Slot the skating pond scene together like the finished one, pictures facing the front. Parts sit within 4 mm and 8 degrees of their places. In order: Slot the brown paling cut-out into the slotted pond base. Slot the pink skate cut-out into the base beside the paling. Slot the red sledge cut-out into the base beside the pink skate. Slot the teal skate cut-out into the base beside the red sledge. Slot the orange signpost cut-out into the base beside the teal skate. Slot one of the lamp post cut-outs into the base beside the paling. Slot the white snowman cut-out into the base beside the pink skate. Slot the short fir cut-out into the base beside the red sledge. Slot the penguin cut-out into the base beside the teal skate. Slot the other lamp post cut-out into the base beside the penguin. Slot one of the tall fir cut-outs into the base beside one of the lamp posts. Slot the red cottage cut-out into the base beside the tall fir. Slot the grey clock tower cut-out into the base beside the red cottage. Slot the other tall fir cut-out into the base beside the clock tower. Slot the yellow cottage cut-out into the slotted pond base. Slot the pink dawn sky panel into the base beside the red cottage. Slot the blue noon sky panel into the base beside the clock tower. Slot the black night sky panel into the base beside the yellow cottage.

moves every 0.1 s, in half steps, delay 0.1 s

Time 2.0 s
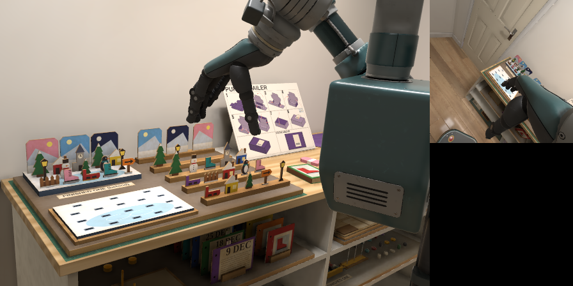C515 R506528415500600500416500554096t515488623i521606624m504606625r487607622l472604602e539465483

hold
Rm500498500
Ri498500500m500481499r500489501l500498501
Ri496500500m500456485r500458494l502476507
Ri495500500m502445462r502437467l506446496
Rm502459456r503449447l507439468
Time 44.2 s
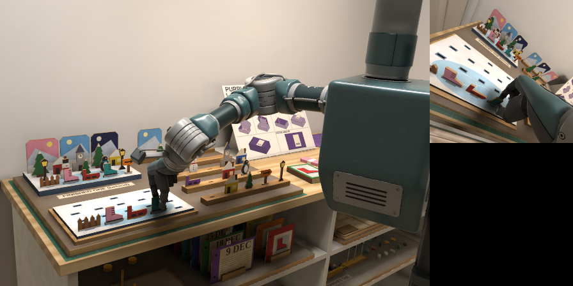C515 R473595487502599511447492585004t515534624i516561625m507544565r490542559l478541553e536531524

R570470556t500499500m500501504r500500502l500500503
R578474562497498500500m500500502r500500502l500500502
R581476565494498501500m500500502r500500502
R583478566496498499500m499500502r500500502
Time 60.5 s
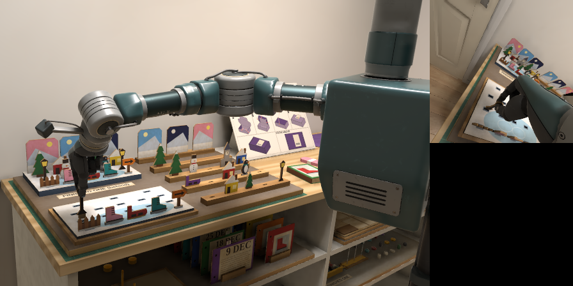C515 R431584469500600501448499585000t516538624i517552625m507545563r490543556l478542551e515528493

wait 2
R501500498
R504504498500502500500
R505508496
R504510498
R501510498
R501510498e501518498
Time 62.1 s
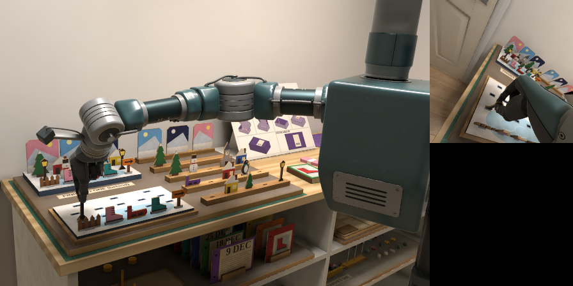C515 R431587469499600501449498586000t516538624i517552625m507545563r490543556l478542551e515531493

R502512497
R502510497
hold
hold
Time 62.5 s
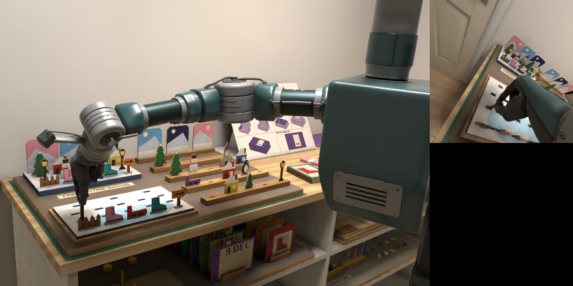C515 R431588469498600502449497586000t516538624i517552625m507545563r490543556l478542551e515532493

R501504498t501505498i500496498
R501502498t499500500i500500501
Rt500499500i500501500
R503500500t500498500i500501499
R503496500t500498500i500502499
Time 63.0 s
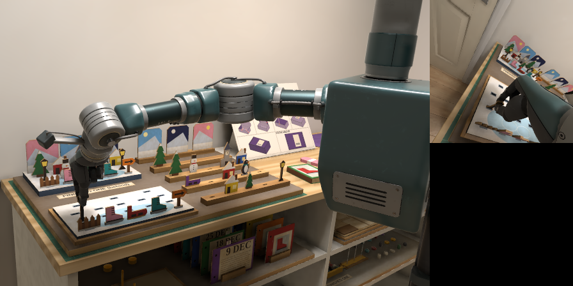C515 R431589469499600502449498586000t515536624i517553626m507545563r490543556l478542551e515532493

R503492500t501498500i500505500
R503480500t500495500i499509500m500499504r500499502l500499503
R506470505r500498506
R519460527t500498500m500499508r500500505l501498506
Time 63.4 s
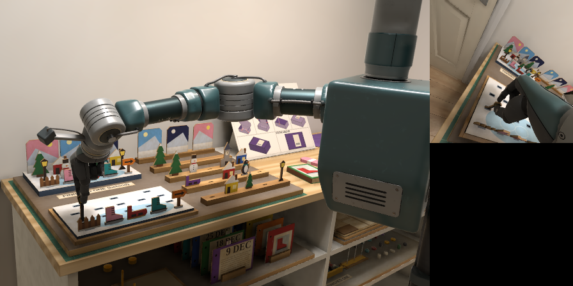C515 R432586469499600502449498586005t516532624i516559625m507544565r490542557l478541552e515531493

R534454554m500500505r500499503l500499503
R547456574i499501500m500501504r500500502l500500503
R554464581m500500502r500500502l500500502
R556470585500498500500t499500500m500500502r500500502
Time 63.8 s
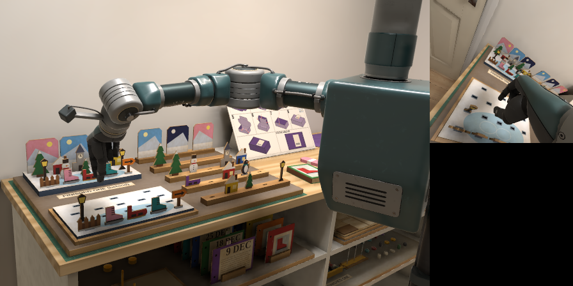C515 R439577482498600502449497586007t516531624i515562625m507544571r490541562l478540557e521526505

R556476585m499500502r500500502
R556482585500496497500m499500502r500500502l501500501e565500573
R556486585m500500502r500500502e570498566
R556490585r500499501e574494561
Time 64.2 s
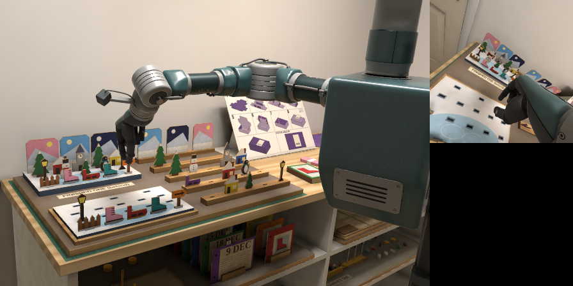C515 R451572501499600501447498585007t515531624i515563625m506544573r490541565l479540559e535523523

R556492585500498500500r500499501l500499501e576498555
R556494585500496500500e575504550
R556498585e579502545
R554502587500498497500e576500538
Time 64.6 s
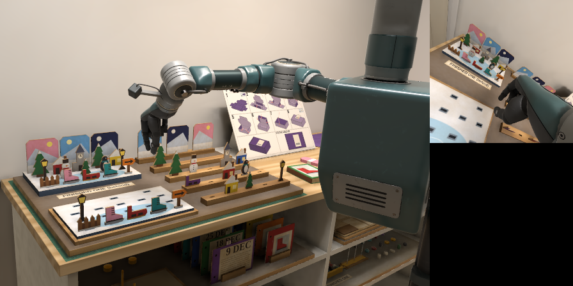C515 R464571521499600501445499584007t515531624i515563625m507544574r490540566l479539560e551522535

R556508585500498497500e577510534
R554512584500498500500e578514529
R554518584e577512524
R554524584e574510519
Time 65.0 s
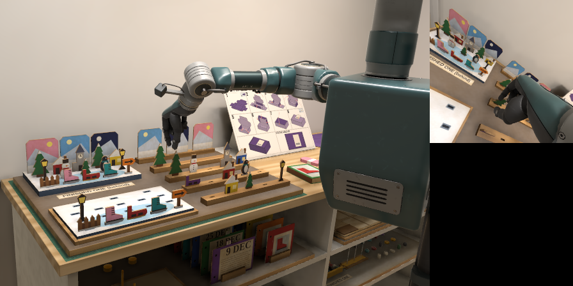C515 R476574540500600501444500583007t515531624i515563625m507544574r490540566l479539560e568524543

R554528581
R549532575
R541534564500498500500
R530528543
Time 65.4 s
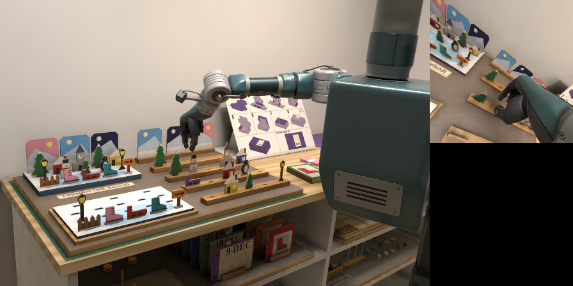C515 R487580558500600500444500583007t515531624i515563625m507544574r490540566l479539560e583526546

R517518523
R507508508
hold
hold
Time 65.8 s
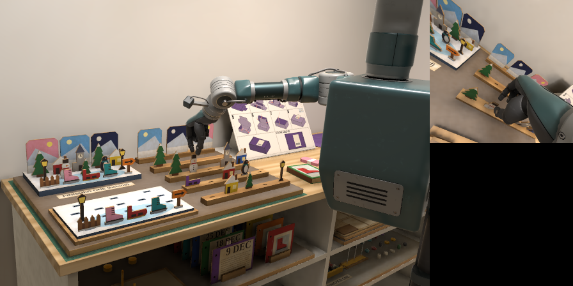C515 R490584563500600500443500582007t515531624i515563625m507544574r490540566l479539560e588528547

hold
R501498498
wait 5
R499498494
hold
hold
hold
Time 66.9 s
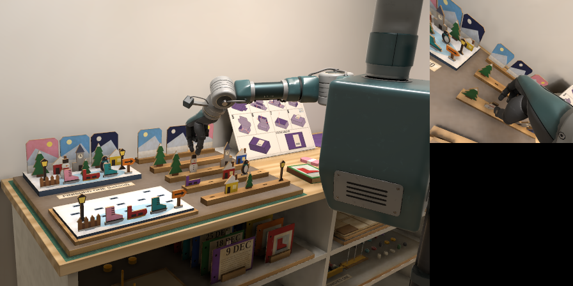C515 R490584563500600500443500582007t515531624i515563625m507544574r490540566l479539560e588528547

R498514496
R498530496501502498500t500502500i500498500
R500534497t500504500i500496500
R501528496500500500500t500504500
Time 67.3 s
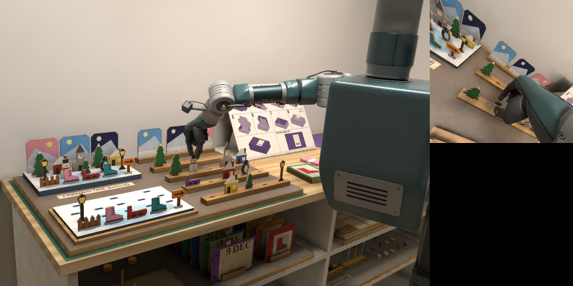C515 R489588563501600501444500583006t515532624i515562625m507544574r490540566l479539560e587529547

R501516496t500504500i500496500
R501508498t500504500i500496500
Rt500504500i500496500
R501502496t500504500i500495500
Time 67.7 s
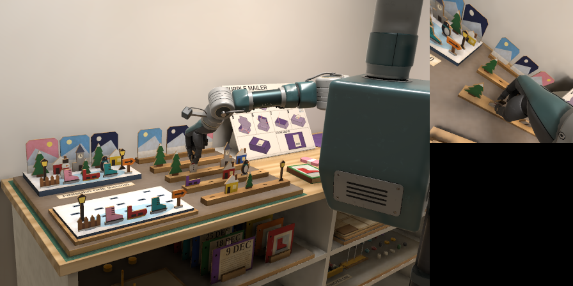C515 R490592563501600501443500582000t515537624i516557625m507544574r490540566l479539560e587531547

R501502496t500504500i501495500
Rt500501499i500498499
Rt501505498i501494497m500500499r500500499l500500499
R500494497t501510496i501491496m500500497r500500497l501500497
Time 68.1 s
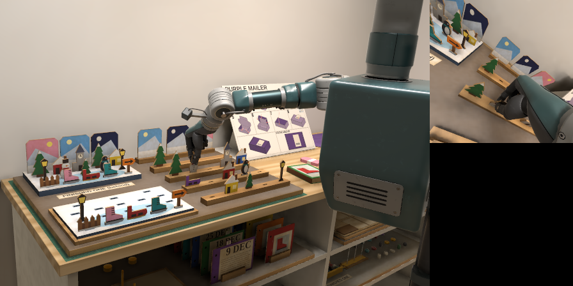C515 R490592563501600501443500582000t515538624i516555626m507544574r490540566l479539560e587531547

R500482497t502511496i502490496
R499466494m500500497r500500497l501501497
R494452485t501510497m500500497r500500497l501501497
R486444469m500500497r500500497
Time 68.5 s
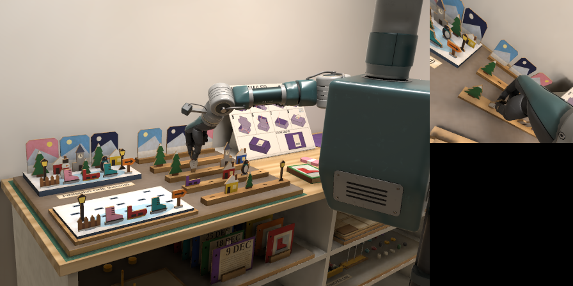C515 R489588563501600500444500583000t515540624i517554625m507544571r490540563l479539556e587530547

R469450441m500500497r500500497l500500498
R458462420
R451476410500502500500m500500497r500501497l500500498
R449484406e428490485
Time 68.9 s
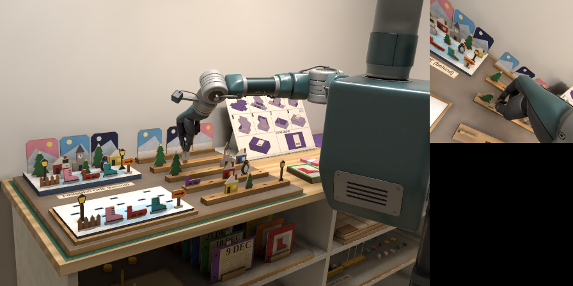C515 R482578549500600500444500583000t515540624i517554625m507544567r490540559l479540554e580527546

R449492406500502500500m500500497l500501498e421492478
R450500404501502498500m500500497r500501498e421500475
R452508405500504500500e420504469
R450510407
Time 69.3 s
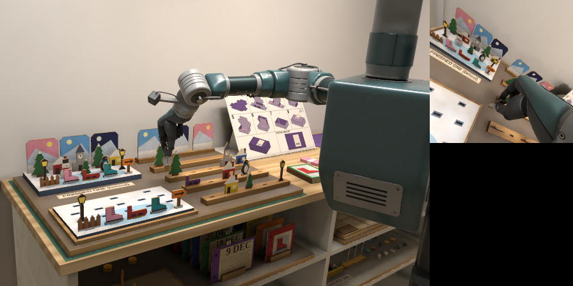C515 R470577529501600501445499584000t515540624i517554625m507544564r490541557l479541552e563525541

R450514407500502500500m500501499r499502499l500501499
R449516406500502500500
R450518407502502501500
R450518407502502501500
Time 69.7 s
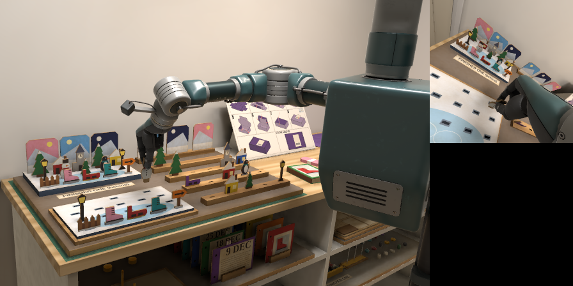C515 R459581509500600501447499585000t515540624i517554625m507545563r490543556l478542551e546527532

R450518407
R452520408
R456518413
R459516421
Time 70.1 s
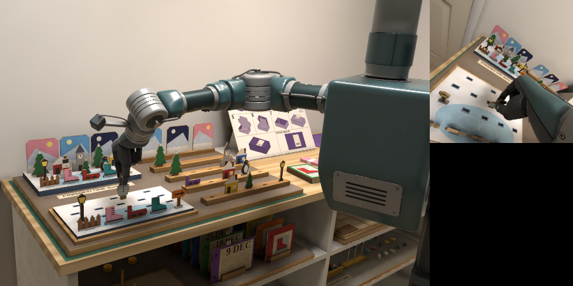C515 R448585489500600502448499585000t515540624i517554625m507545562r490543556l478542551e531529518

R471512443
R482508464
R492502484
Rt502509496
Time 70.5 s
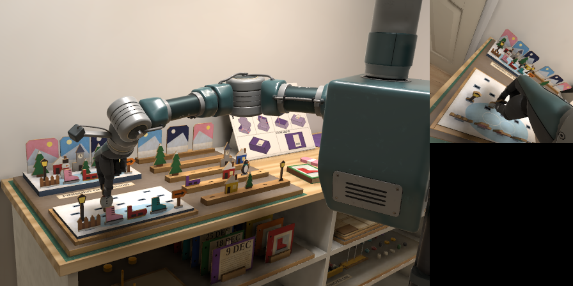C515 R442587478500600502448498585000t515540624i517554625m507545562r490543556l478542551e522531507

hold
hold
hold
hold
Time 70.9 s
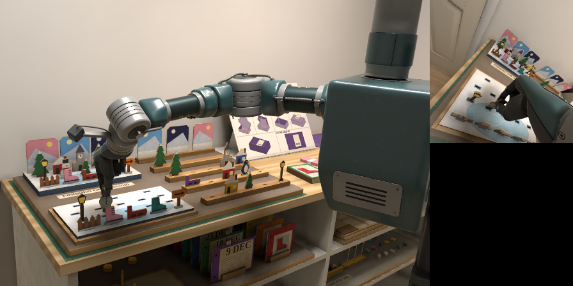C515 R442587478500600502448498585000t515540623i517554625m507545562r490543556l478542551e522531507

hold
R502502497
R501506496501500498500
R501510496
R501512496
R501510496
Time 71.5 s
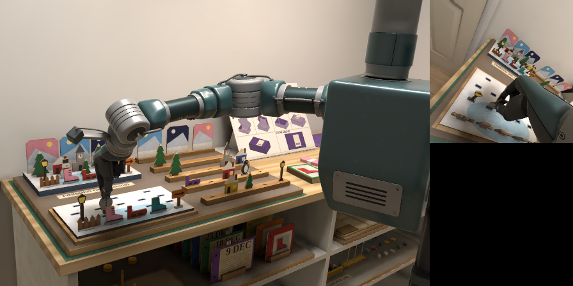C515 R442589478501600502448498585000t515540623i517554625m507545562r490543556l478542551e522531506

R502508497503500502500
R504510495505500504500
R505512494505500504500
R504516495506500502500
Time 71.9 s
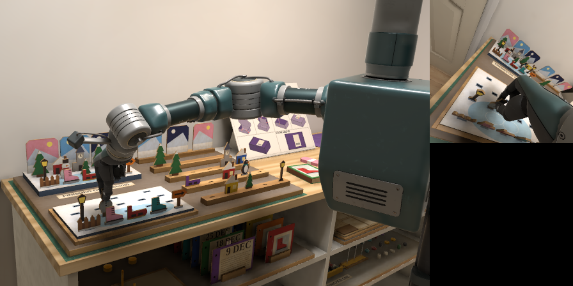C515 R442590477499600504448496585000t515540623i517554625m507545562r490543556l478542551e522532506

R502512497
R502508497
hold
R501502498
